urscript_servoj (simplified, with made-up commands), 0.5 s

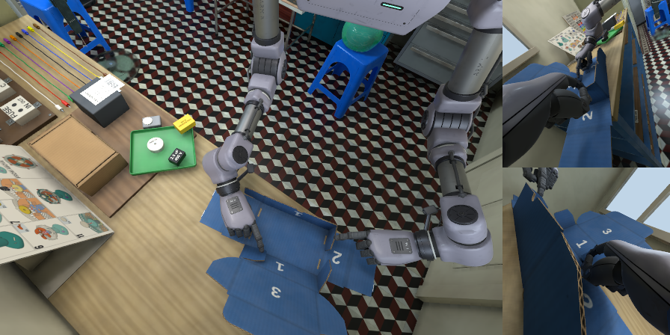R joints -7 -10 98 42 -50 -62, 468 -75 801, 33 29 -90, 68 59 44, 0, tips 33 78 95, 27 111 121, 5 40 64, -11 38 58, -27 36 55. L joints 0 19 105 66 -84 -66, 415 213 856, 6 -23 -97, -26 94 -24, 0, tips 33 -78 94, 26 -110 122, 5 -40 64, -11 -37 59, -27 -36 55. Torso joints 520. Base. Camera 613 -64 1506, -44 -8 -89, -30 95 6
right: servoj([-0.1139, -0.1741, 1.7098, 0.7357, -0.8660, -1.0847])
right: rq_move(255)
right: set_thumb([0.033, 0.078, 0.095])
right: set_index([0.027, 0.111, 0.121])
right: set_middle([0.005, 0.040, 0.064])
right: set_ring([-0.011, 0.038, 0.058])
right: set_little([-0.027, 0.036, 0.055])
left: servoj([-0.0034, 0.3294, 1.8335, 1.1587, -1.4652, -1.1517])
left: rq_move(255)
left: set_thumb([0.033, -0.078, 0.094])
left: set_index([0.026, -0.110, 0.122])
left: set_middle([0.005, -0.040, 0.064])
left: set_ring([-0.011, -0.037, 0.059])
left: set_little([-0.027, -0.036, 0.055])
set_torso([0.520])
set_base([0.000, 0.000, 0.0000])

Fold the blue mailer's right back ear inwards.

right: servoj([-0.1126, -0.0496, 1.8119, 0.8387, -1.0269, -1.0580])
right: set_index([0.027, 0.111, 0.122])
right: set_little([-0.026, 0.036, 0.055])
left: servoj([-0.0080, 0.3083, 1.8340, 1.1065, -1.4827, -1.1549])
left: set_index([0.026, -0.097, 0.126])
left: set_ring([-0.011, -0.037, 0.058])
set_base([0.000, 0.000, -0.0001])
